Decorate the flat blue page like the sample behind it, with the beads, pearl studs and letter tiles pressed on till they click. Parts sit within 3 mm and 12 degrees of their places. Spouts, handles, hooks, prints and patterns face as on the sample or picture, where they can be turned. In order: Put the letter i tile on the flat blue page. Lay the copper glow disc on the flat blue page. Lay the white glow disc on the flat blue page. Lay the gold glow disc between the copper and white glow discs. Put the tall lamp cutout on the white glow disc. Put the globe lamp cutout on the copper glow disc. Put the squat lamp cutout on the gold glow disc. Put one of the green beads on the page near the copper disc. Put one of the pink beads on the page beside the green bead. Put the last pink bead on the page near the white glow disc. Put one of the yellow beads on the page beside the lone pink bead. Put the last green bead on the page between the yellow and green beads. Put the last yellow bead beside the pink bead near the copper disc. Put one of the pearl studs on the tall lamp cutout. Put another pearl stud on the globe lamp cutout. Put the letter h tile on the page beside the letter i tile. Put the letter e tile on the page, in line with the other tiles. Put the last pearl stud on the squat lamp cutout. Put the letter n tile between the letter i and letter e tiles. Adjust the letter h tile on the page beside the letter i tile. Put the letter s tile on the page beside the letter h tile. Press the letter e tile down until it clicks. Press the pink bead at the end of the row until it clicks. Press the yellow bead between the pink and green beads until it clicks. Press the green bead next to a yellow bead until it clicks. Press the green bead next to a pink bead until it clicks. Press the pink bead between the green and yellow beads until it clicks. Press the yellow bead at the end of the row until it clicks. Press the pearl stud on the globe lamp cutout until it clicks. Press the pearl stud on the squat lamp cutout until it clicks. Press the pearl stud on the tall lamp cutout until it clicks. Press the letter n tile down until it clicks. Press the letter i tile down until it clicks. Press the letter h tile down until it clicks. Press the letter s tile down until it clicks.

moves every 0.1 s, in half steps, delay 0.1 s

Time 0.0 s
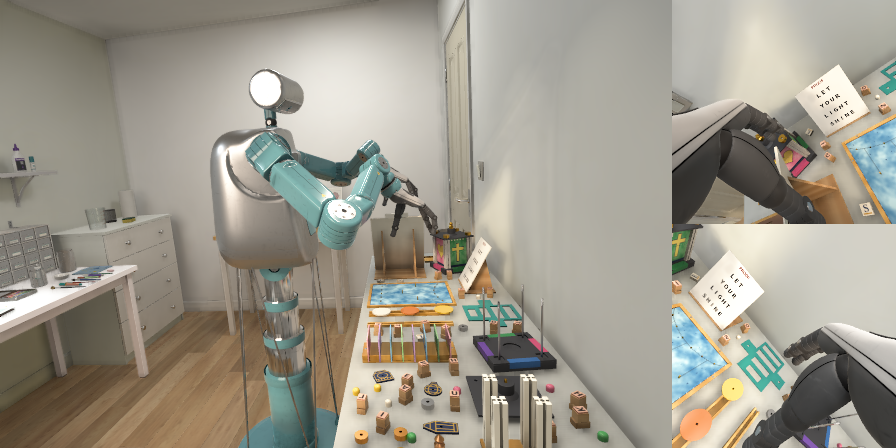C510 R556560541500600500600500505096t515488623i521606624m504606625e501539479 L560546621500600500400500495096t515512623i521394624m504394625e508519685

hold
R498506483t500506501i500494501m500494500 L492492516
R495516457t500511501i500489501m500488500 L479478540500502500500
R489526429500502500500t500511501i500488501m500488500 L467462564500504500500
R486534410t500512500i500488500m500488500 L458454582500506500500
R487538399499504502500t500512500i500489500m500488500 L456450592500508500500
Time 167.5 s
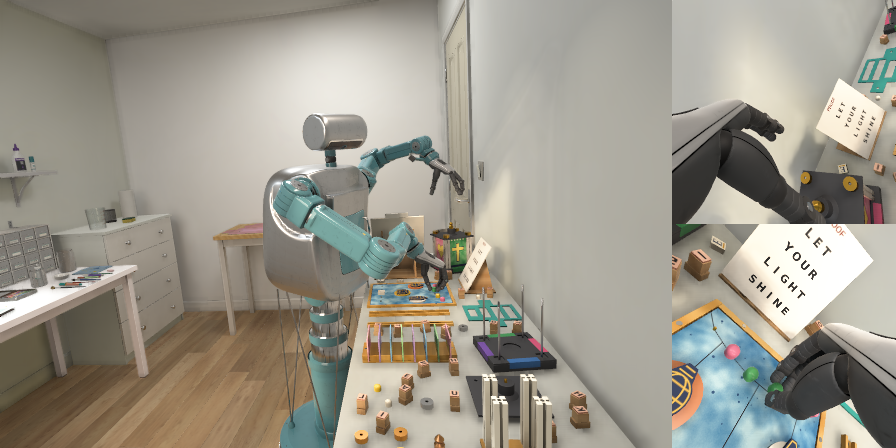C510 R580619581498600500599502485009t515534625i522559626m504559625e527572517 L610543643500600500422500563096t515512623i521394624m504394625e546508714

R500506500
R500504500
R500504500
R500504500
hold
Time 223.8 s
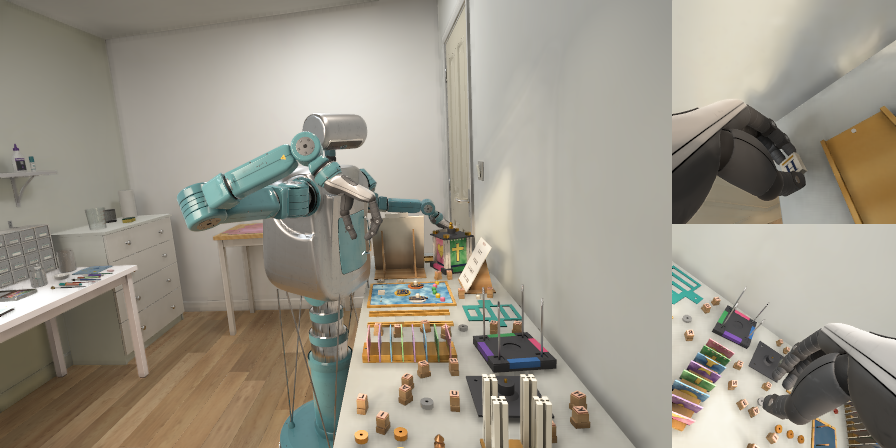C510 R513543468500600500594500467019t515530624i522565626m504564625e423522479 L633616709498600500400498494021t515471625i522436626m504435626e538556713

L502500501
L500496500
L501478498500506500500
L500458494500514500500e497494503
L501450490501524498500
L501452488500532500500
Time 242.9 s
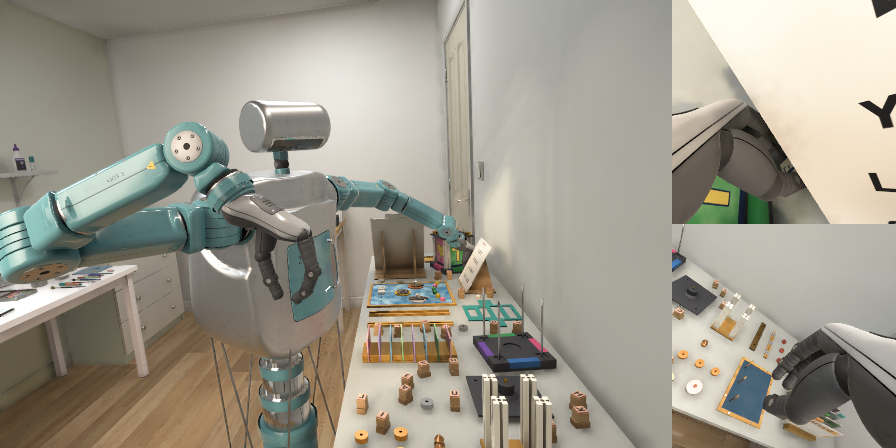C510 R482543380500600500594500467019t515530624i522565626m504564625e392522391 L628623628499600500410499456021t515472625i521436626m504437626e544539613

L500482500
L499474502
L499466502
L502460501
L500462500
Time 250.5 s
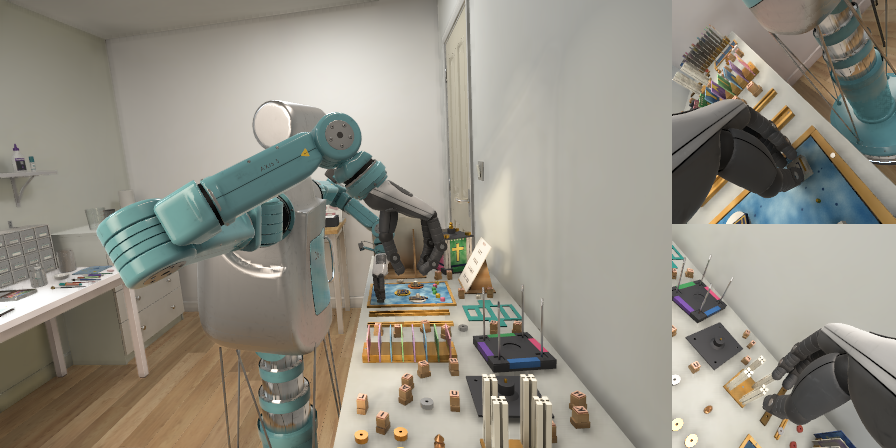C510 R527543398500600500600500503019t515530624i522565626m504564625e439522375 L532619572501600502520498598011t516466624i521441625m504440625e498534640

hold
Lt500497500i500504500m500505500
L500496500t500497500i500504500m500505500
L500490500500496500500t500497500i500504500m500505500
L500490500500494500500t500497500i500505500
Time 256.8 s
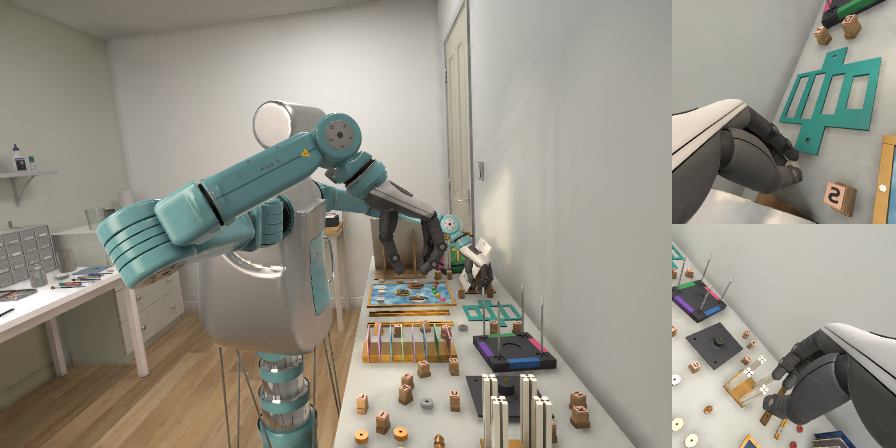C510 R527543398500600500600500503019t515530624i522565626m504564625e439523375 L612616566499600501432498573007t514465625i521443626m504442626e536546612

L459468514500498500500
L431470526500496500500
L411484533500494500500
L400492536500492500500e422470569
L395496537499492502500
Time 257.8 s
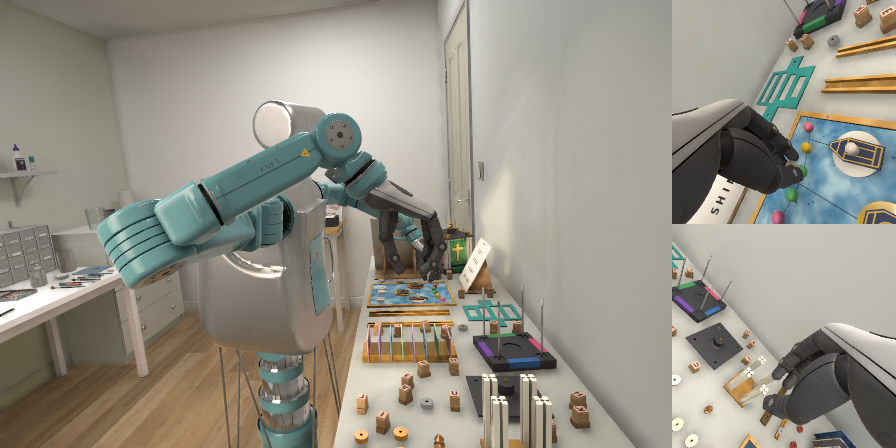C510 R527543398500600500600500503019t515530624i522565626m504564625e439523375 L572610581499600501425498566007t515465625i521443626m504443625e503534638

L413514531500494500500
L439522521500496500500
L464526513499498502500
L484524504
L495516503
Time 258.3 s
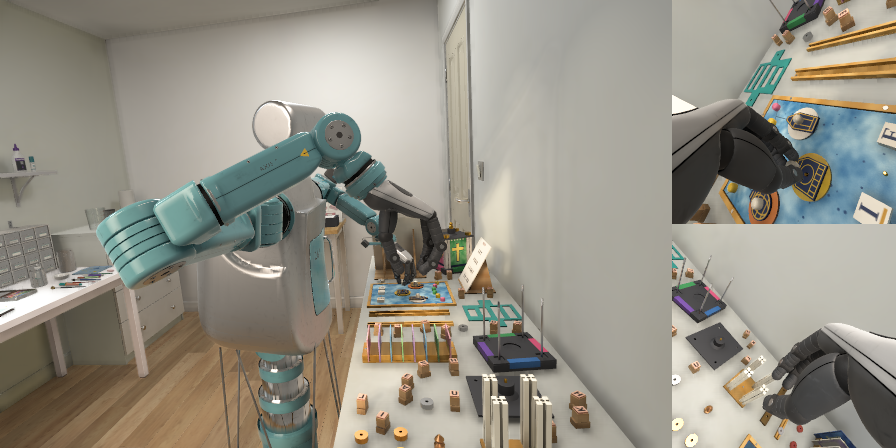C510 R527543398500600500600500503019t515530624i522565626m504564625e439523375 L553614588499600501422498563007t515465625i521444626m504443625e487529642

L500508500
hold
hold
hold
L502506499
L502510499
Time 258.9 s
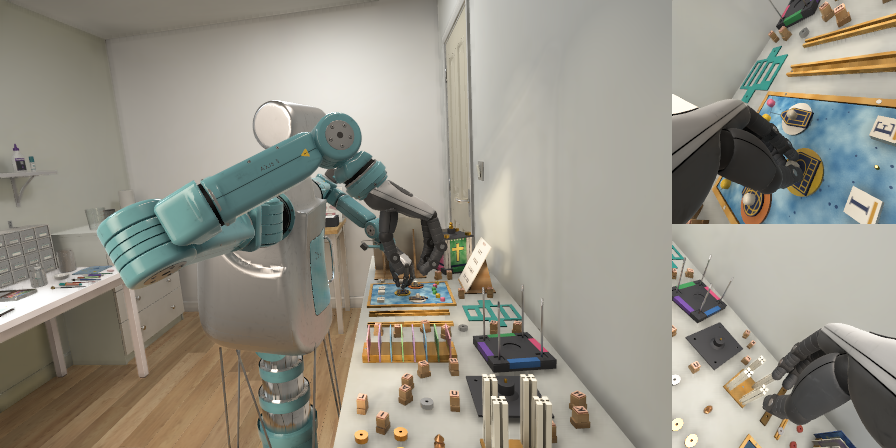C510 R527543398500600500600500503019t515530624i522565626m504564625e439523375 L552616588498600501422498563007t515465625i521444626m504443625e488529642

L500510500
L499508502
L500506500
L500506500
hold
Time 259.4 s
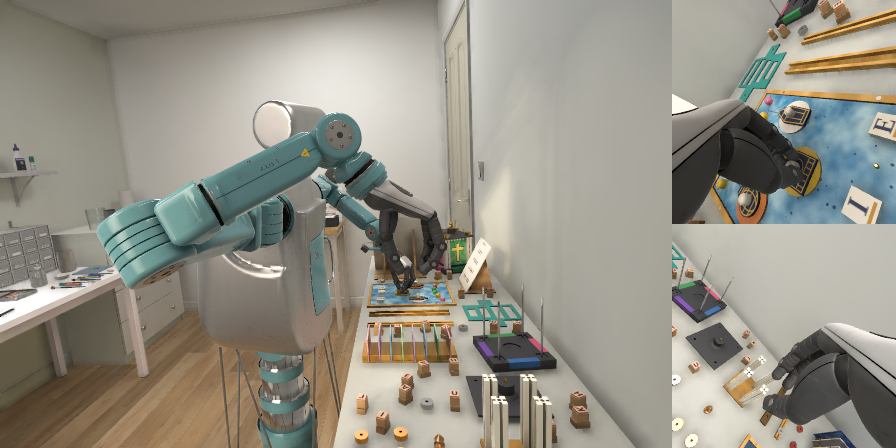C510 R527543398500600500600500503019t515530624i522565626m504564625e439523375 L553619588498600501422498563007t515465625i521444626m504443625e489530642

hold
hold
Lt500497500i500502500m500501500
L500502500t501500500i500501500m500500501
L500500500t500501500i500499500m500499500
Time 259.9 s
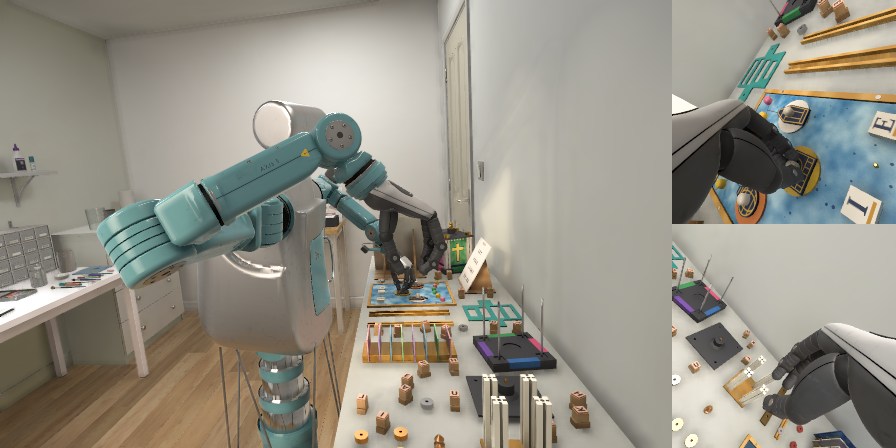C510 R527543398500600500600500503019t515530624i522565626m504564625e439523375 L553619588498600501422498563007t515465625i521443626m504443625e489530642

L500498500t500502500i500498500m500498500
L500492500t500502499i500497499m500497499
L500482500t500503500i500497500m500497500
L501462502500498500500t500505500i500493500m500494500
L501440502500494500500t500504500i500494500m500496500
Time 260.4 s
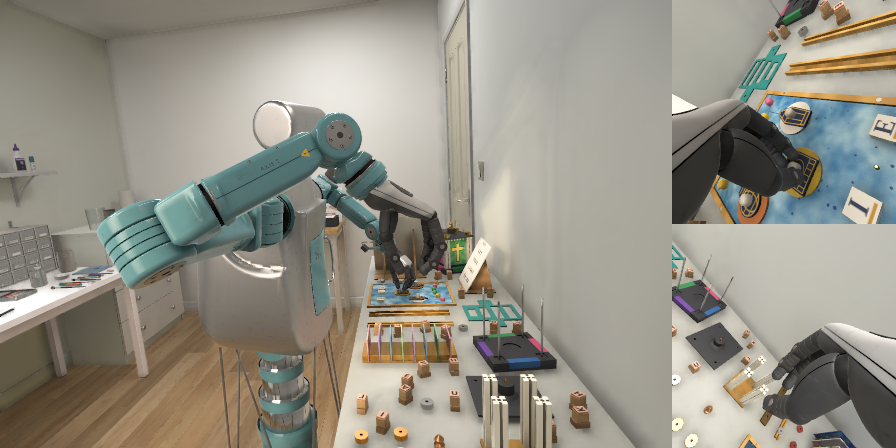C510 R527543398500600500600500503019t515530624i522565626m504564625e439523375 L553617588498600501422498563012t515468625i521441626m504440625e488530642

L503418505500490500500t500502499i500496499e455486505
L504402509501486498500e450484502
L503394511501484498500e452484500
L503394511500484500500
L503394511498484499500
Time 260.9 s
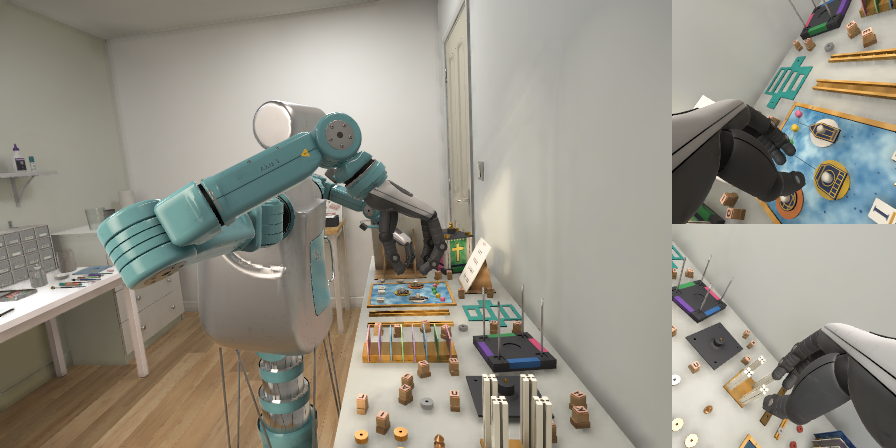C510 R527543398500600500600500503019t515530624i522565626m504564625e439523375 L553595590499600501416499555020t515471624i522435625m504436625e477525643

L503394511498484499500
L505394512500484500500
L505394512500484500500i500501500
L505394512500484500500e512508501
L505396512500484500500
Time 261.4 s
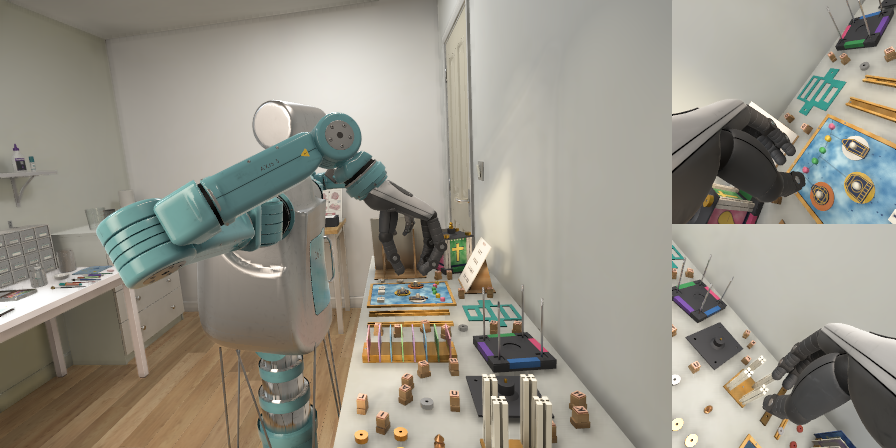C510 R527543398500600500600500503019t515530624i522565626m504564625e439522375 L554567593500600501409499542020t515471624i522435625m504436625e472523642

L505400512500486500500
L504412509500488500500
L503446505
hold
L500500500500500500500
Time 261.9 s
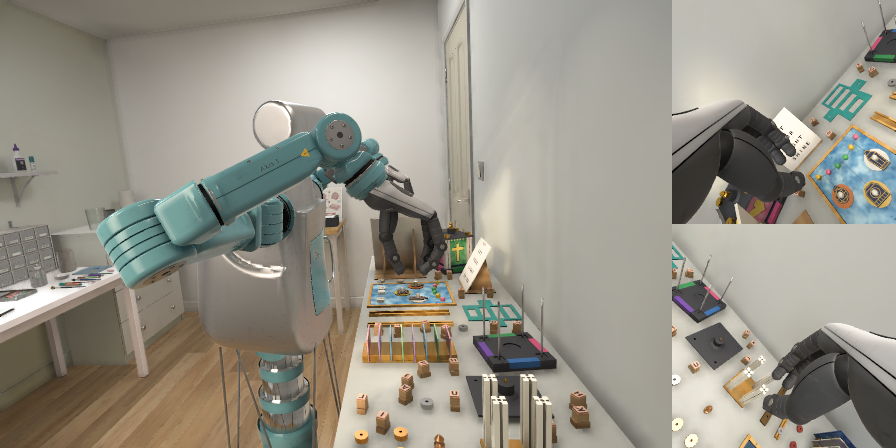C510 R527543398500600500600500503019t515530624i522565626m504564625e439523375 L555543596500600500405500531020t515471624i521436625m504436625e479524642

hold
hold
Rt500495501i499506501m501497498
Rt500483502i498519502m501485486
Rt500469501i496533500m502479468
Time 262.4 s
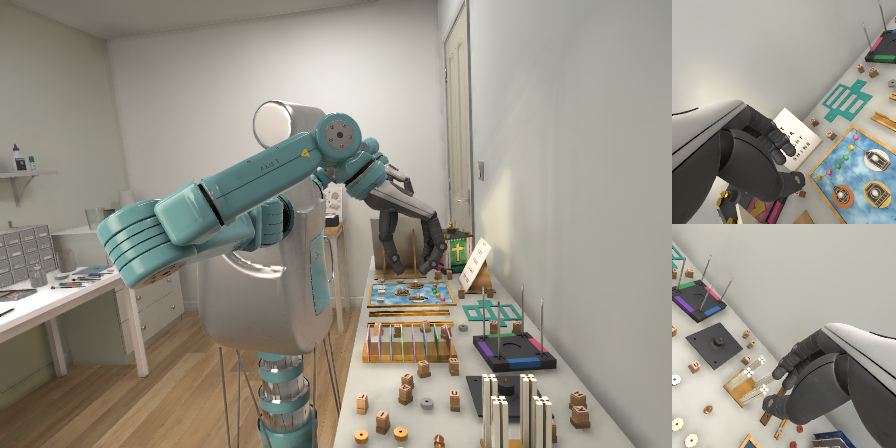C510 R527543398500600500600500503022t515528625i521568626m504562624e439523375 L555543596500600500405500531020t515471624i521436625m504436625e479524642

Rt500464498i495534497m502485459
Rt500472497i495523496m502494464
Ri497511497m501500481
Rm500500492
Rm500500497
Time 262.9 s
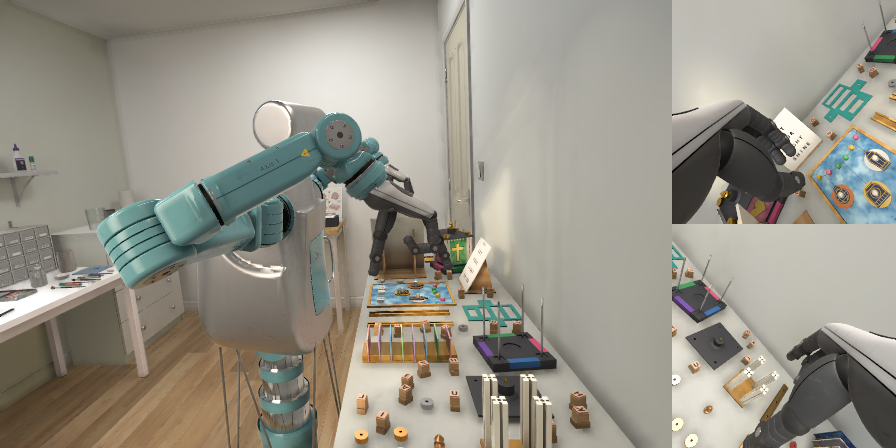C510 R527543398500600500600500503071t515489623i515606624m506544577e439523375 L555543596500600500405500531020t515471624i521436625m504436625e479524642

hold
B501505507
B502515518
B502526531
B503535542
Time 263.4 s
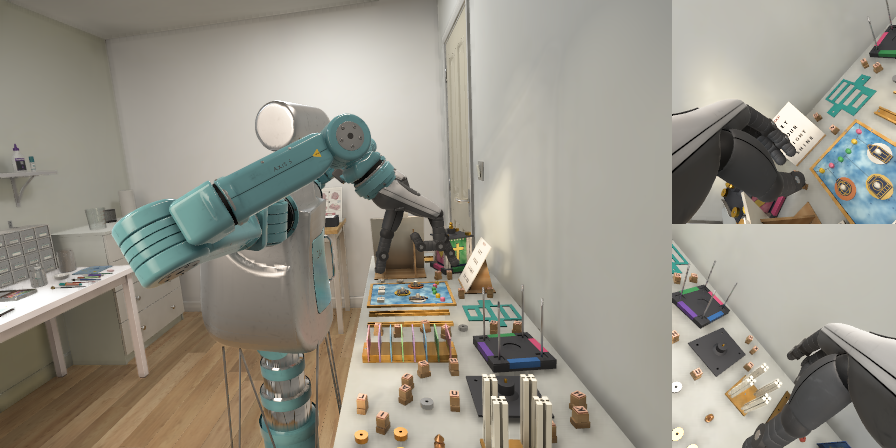C510 R532544404500600501600500506072t515488623i515606624m506544574e443523378 L553543603500600501404500528020t515471624i521436625m504436625e477524646

B503544552
B503551561
B503556568
B504559572
L499500502 B504561574
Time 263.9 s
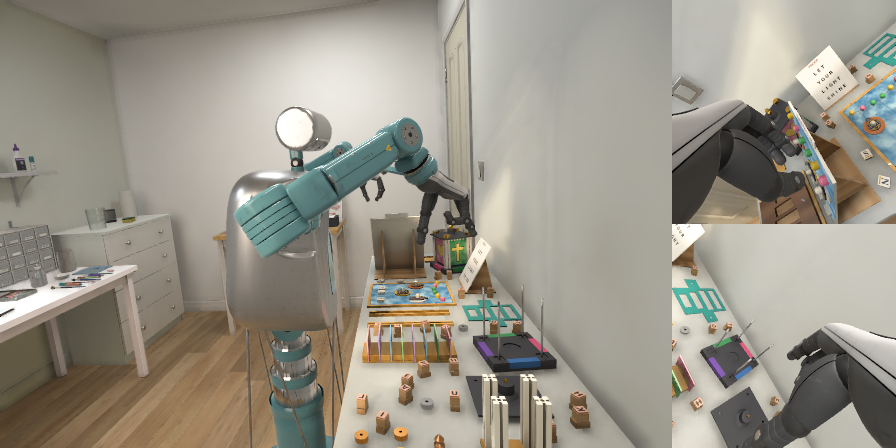C510 R558543452500600500596500529072t515488623i515606624m506544574e475523403 L534543650500600500400500505020t515471624i521436625m504436625e452524672

B503561574
B503560572
B503556567
B503550561
B503543553
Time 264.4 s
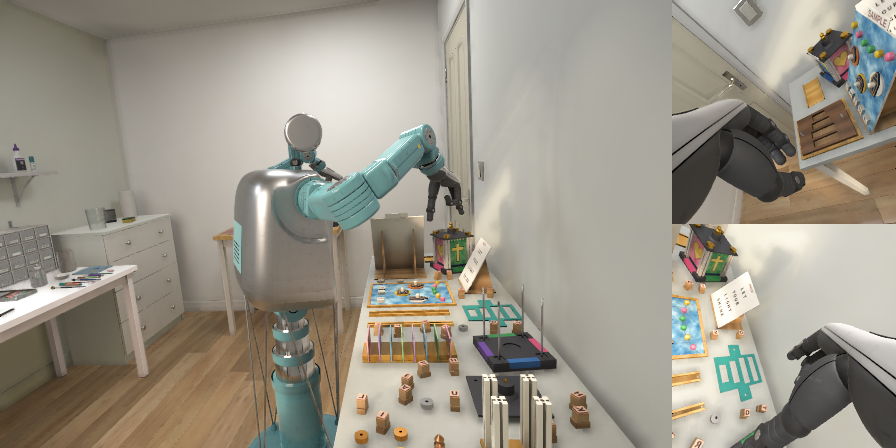C510 R573543516500600500585500553072t515488623i515606624m506544574e508523447 L497544700500600500402500478020t515471624i521436625m504436625e411524699

B503535543
B502525531
B501515519
hold
hold
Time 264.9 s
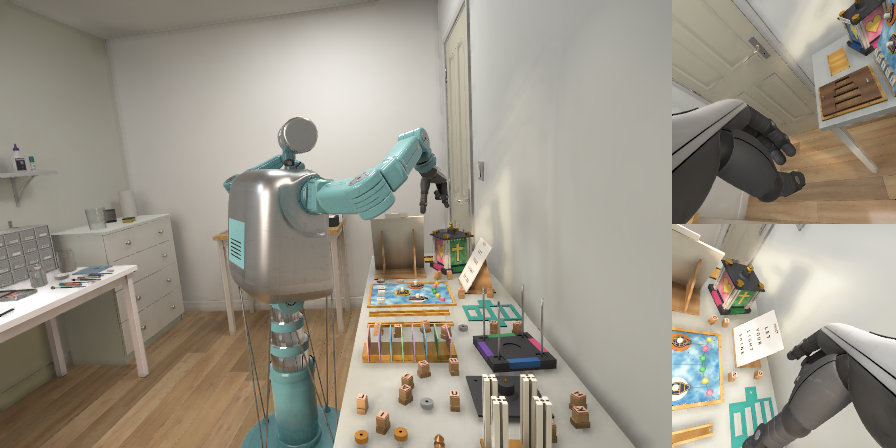C510 R574543545500600500577500564072t515488623i515606624m506544574e520523473 L475544719500600500406500466020t515471624i521436625m504436625e387524708

hold
hold
hold
R497514526t500506502i500498501
R494530554501500502500t500513502i500493502
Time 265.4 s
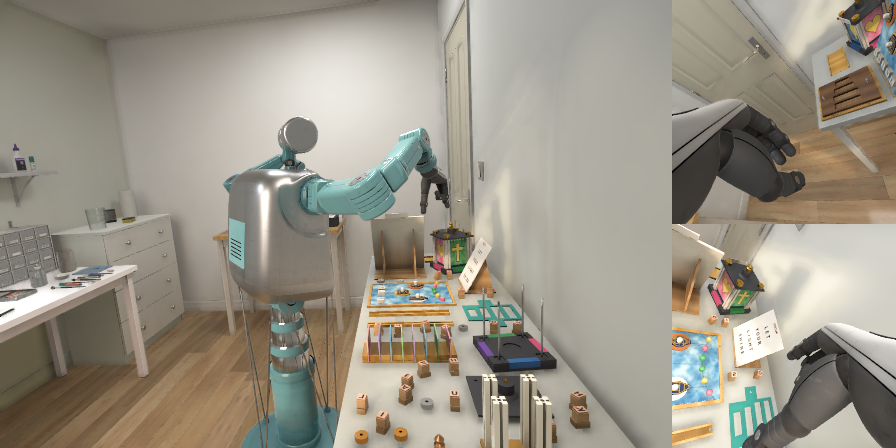C510 R575544545500600500577500563072t515488623i515606624m506544574e519523473 L476543718500600500406500466020t515471624i521436625m504436625e387524708

R492544580503502503500t500517502i500489502
R490550595503502503500t500513500i500488501
R489552598505502503500t500509500i500488500
R489552598505502503500t500509499i500490499
R487552598505502505500t500513500i500489500
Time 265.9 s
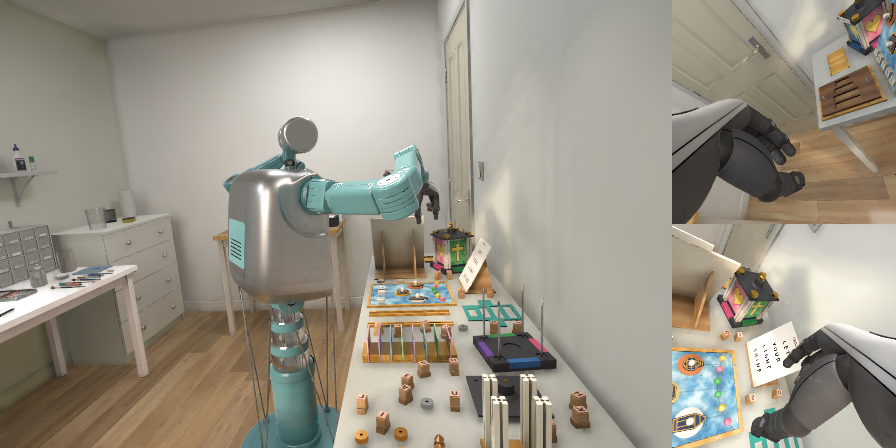C510 R572556568497600503578500562045t515506625i515590626m506544574e535526481 L476543718500600500406500466020t515471624i521436625m504436625e387524708

R487554598505502505500t500512500i500488500
R483556597505502503500t500511500i500487500
R480558594505502503500t500504500i500492500e557536577
R475560589505502503500i500497500m500500499
R470562585505502503500t500498500i500498500m499500500
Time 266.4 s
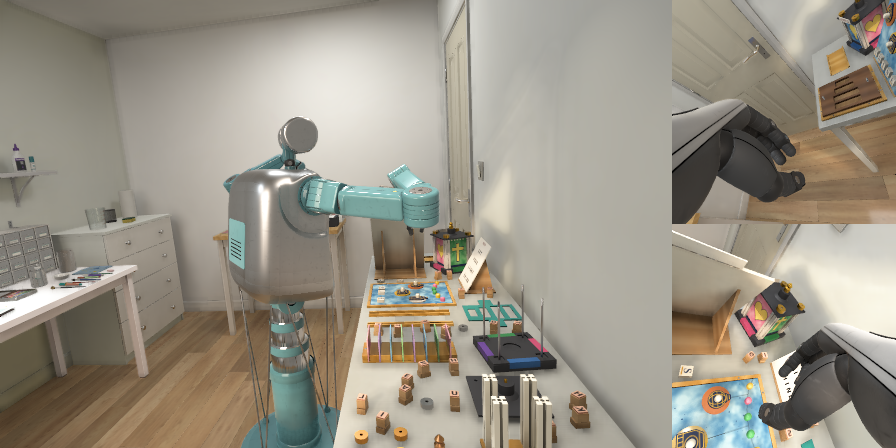C510 R568571593493599507579501561023t515520625i515574625m506544574e554536500 L476543718500600500406500466020t515471624i521436625m504436625e387524708

R462566581505502503500t500499500i500499500m499500500
R456568575505502503500t500503499i500496499m500500499
R449572567505502503500t500503500i500498500m501500500
R443574562505502503500i500498500
R438574554505502503500t500502500i500498500m500500499
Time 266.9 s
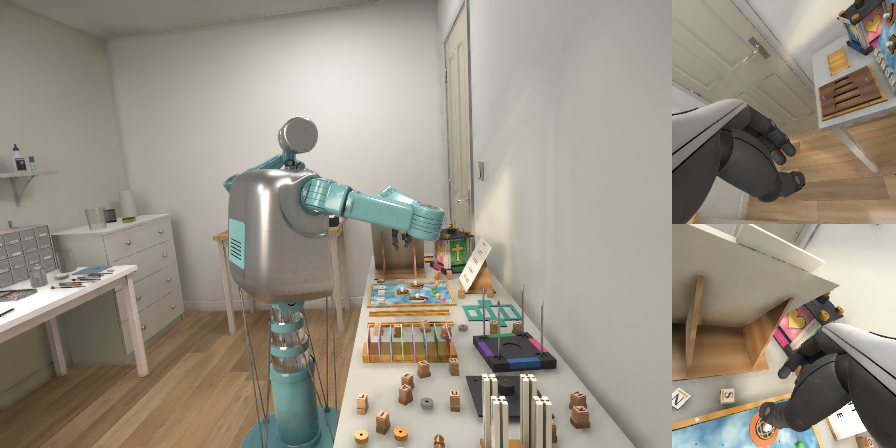C510 R557589614490599512580502559021t515522624i515571625m506544573e561549521 L476543718500600500406500466020t515471624i521436625m504436625e387524708

R436574549505502503500t500501500i500499500m500500501e489556559
R441572545505502503500t500503500i500497500m500500499
R449566538503502503500t499500500i500501500m500500501
R464552526i499500500
R479538515502500501500t500499500
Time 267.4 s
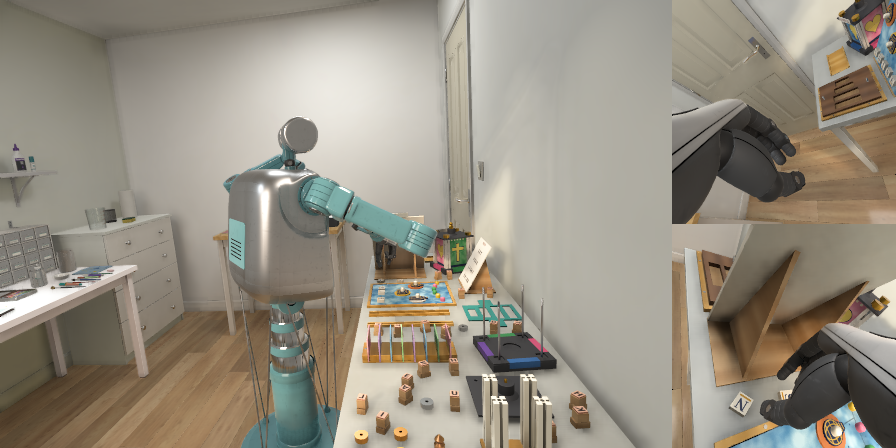C510 R542607626487598515581502558018t515524624i516570625m507544573e558564536 L476543718500600500406500466020t515471624i521436625m504436625e387524708

R492522506
hold
R500500500
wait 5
R501500498
hold
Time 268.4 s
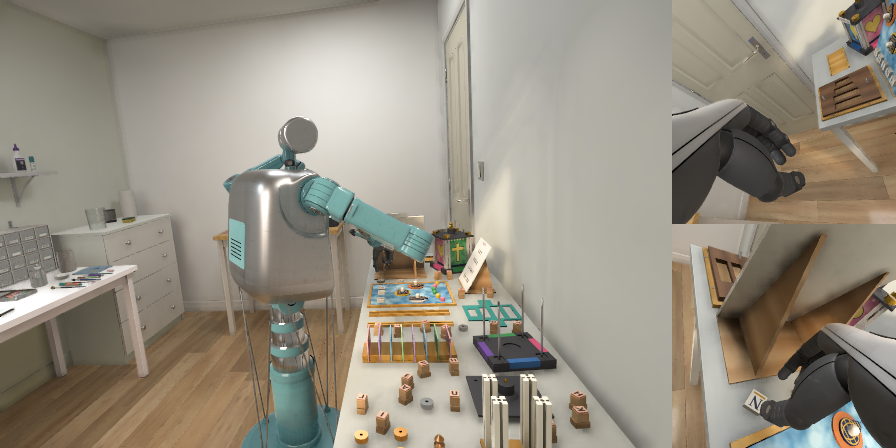C510 R540611627487598516581502558019t515523624i515570625m507544574e556568538 L476543718500600500406500466020t515471624i521436625m504436625e387524708

hold
hold
R498518501
R497536503500502500500
R495546505
R495542505500502500500e491514504
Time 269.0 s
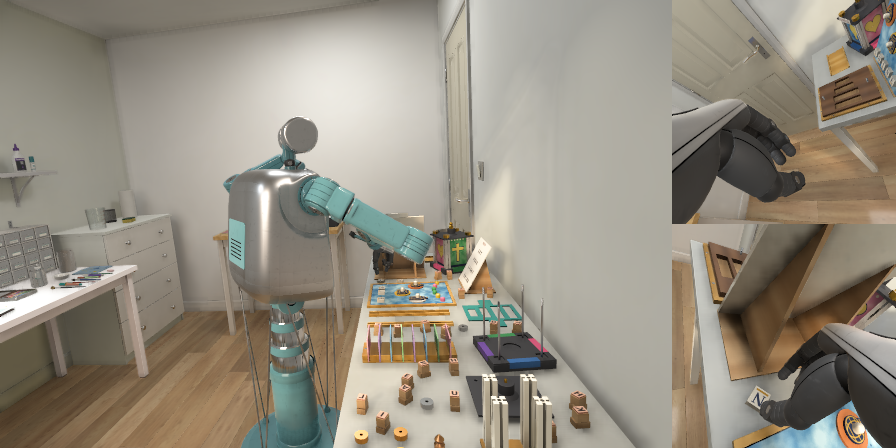C510 R540615627487598516582502558019t515523624i515570625m507544574e555570537 L476543718500600500406500466020t515471624i521436625m504436625e387524708

R495534503
R497522503
R497516503
R499510502
hold
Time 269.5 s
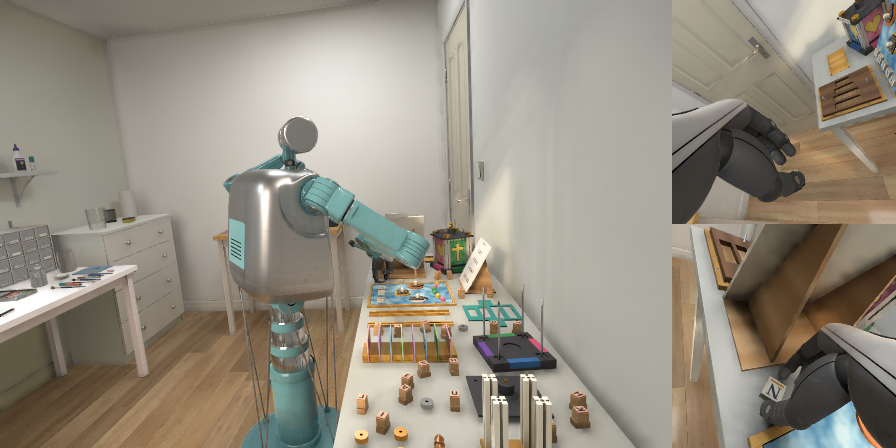C510 R539623628487598516582502557019t515523624i515570625m507544574e553573538 L476543718500600500406500466020t515471624i521436625m504436625e387524708

R500502500
Ri501500500
hold
Rt500503500i500498500
Rt500505500i500496500
R498500499
Rt500505500i500495500
R500500500t500504500i500496500
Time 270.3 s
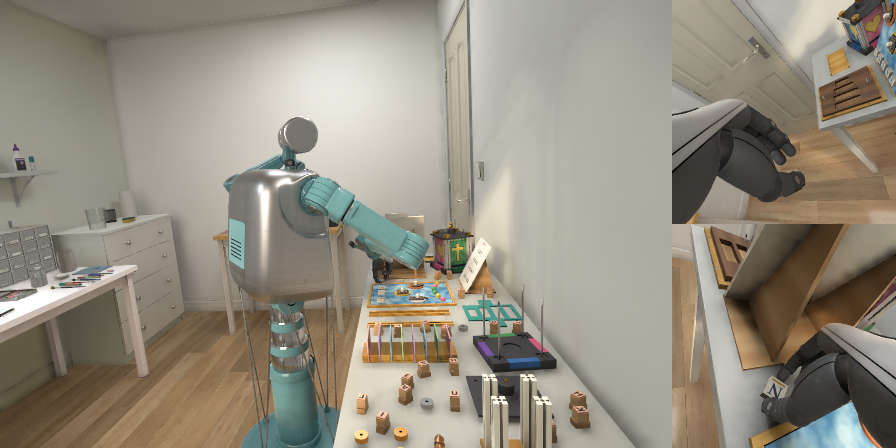C510 R539623628487598516582502557013t515527624i515567625m507544574e553573538 L476543718500600500406500466020t515471624i521436625m504436625e387524708

Rt500504500i500496500
Rt500501500i500499500
Rt500502499i500497499m500500498
Rt500504499i500495499m500500497
R500500500
Rm500500497
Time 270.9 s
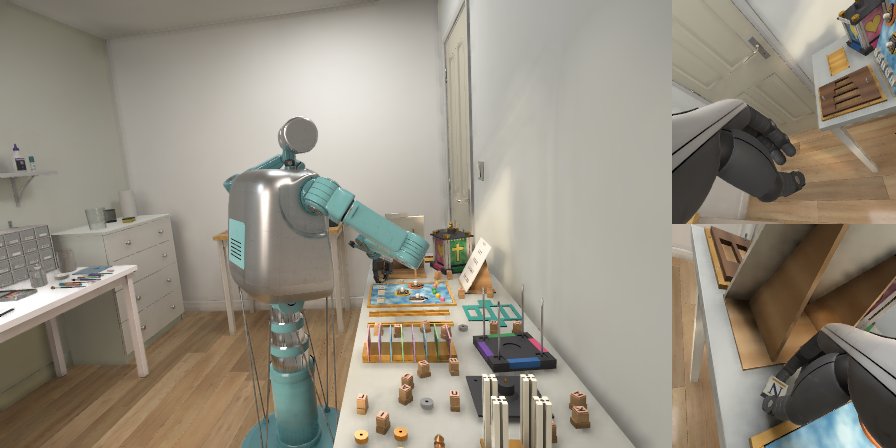C510 R539623628487598516582502557010t515529624i515565625m507544572e553573538 L476543718500600500406500466020t515471624i521436625m504436625e387524708

R500496500
R500492500
R500484500
R500478500
R500470500
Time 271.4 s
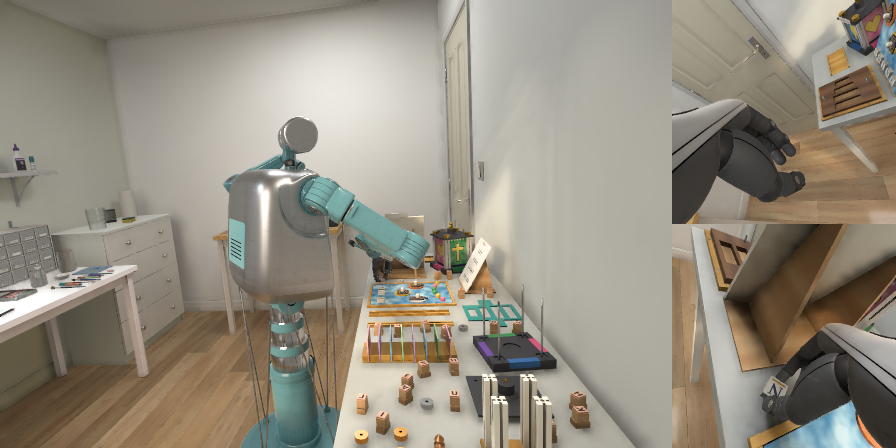C510 R539621628487598516582502557010t515529625i515564626m507544570e553573538 L476543718500600500406500466020t515471624i521436625m504436625e387524708

R500468500
R502478501
hold
hold
hold
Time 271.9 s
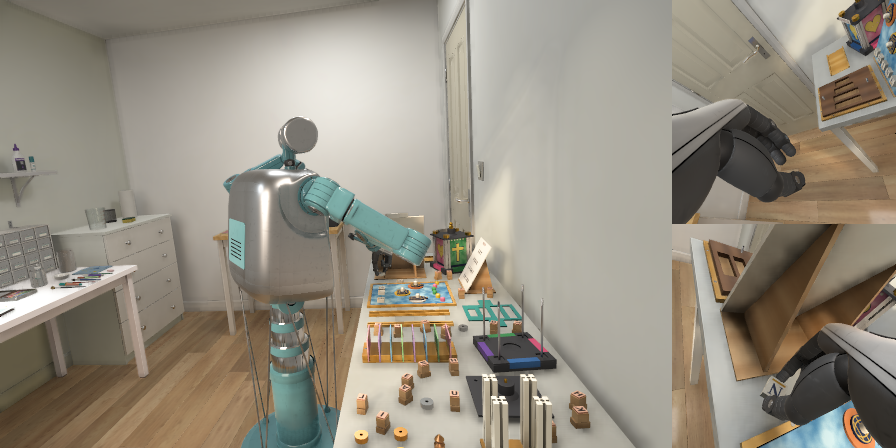C510 R539616628487598516582502557010t515529625i515564626m507544570e554571539 L476543718500600500406500466020t515471624i521436625m504436625e387524708

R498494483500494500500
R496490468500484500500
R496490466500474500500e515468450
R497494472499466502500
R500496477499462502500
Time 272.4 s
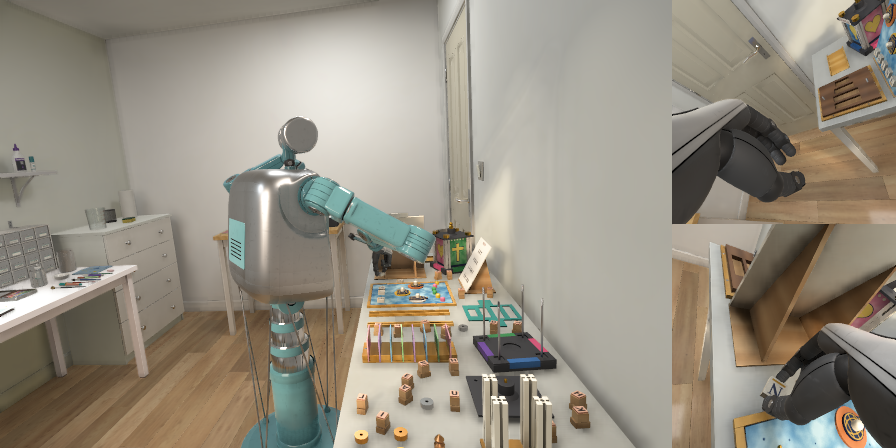C510 R538614623485598514574502568010t515529625i515564626m507544570e556567533 L476543718500600500406500466020t515471624i521436625m504436625e387524708

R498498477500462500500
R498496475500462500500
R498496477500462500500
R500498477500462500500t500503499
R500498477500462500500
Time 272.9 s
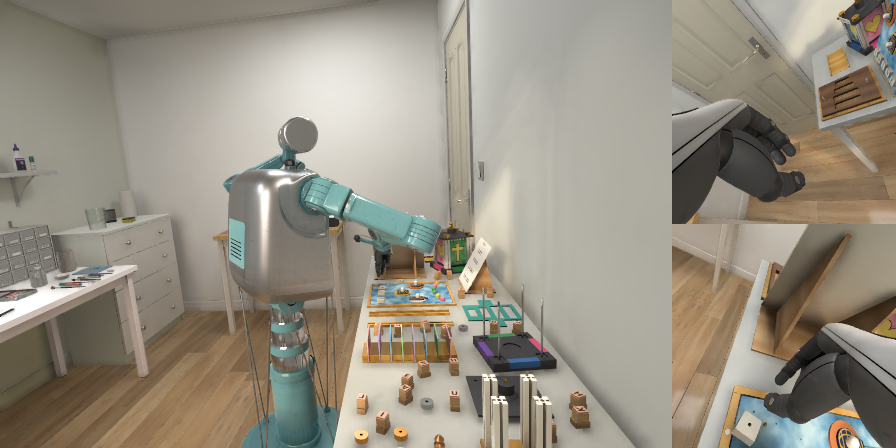C510 R537613616481598508546502589005t515532624i515561625m507544570e558559522 L476543718500600500406500466020t515471624i521436625m504436625e387524708

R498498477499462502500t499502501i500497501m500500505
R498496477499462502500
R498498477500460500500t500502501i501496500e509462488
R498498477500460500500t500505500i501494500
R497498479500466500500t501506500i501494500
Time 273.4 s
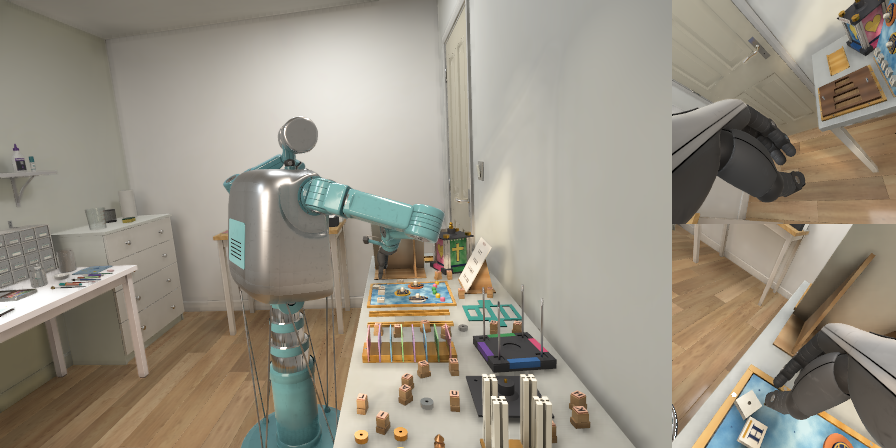C510 R536612610479598501512502599001t515535625i516558626m507544574e559550516 L476543718500600500406500466020t515471624i521436625m504436625e387524708

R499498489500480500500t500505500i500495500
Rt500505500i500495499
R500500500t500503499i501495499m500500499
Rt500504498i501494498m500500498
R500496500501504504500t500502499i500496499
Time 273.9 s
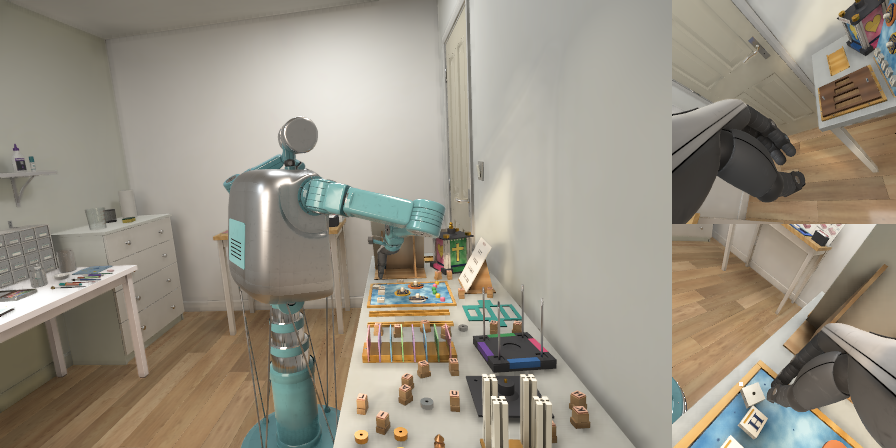C510 R536612608479598498500502600000t515540625i517552626m507544574e560546516 L476543718500600500406500466020t515471624i521436625m504436625e387524708

R502486501501512511500t500496500i499505501
R502482499502520517500t500488500i498516501m500500501
R501482498501524521500t500485500i498520500
R499488498502526523500i499516499
R497496497504526524500
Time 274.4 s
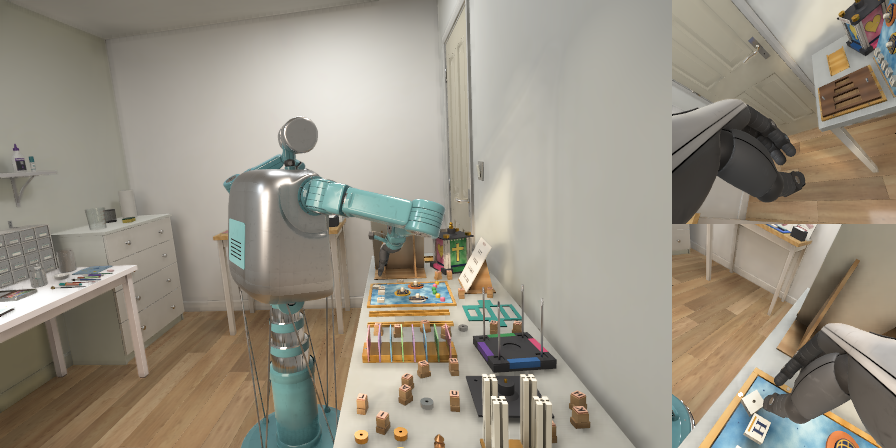C510 R536608608467594504514501599011t515528625i515564626m507544574e559546513 L476543718500600500406500466020t515471624i521436625m504436625e387524708

R493504496506526524500
R493510496509528523500
R493514494509528523500
R493516494509526523500
R495516495511526521500
